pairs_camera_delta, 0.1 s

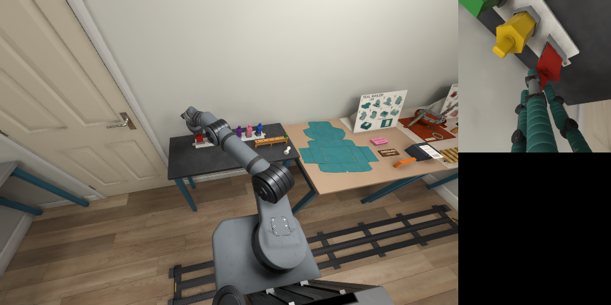R -218 -150 1074, -10 13 99, 17 98 -11, 31. Base. Head -9 52. Camera 882, 0 -61 -79

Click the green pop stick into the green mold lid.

position x=+0 y=-6 z=-7
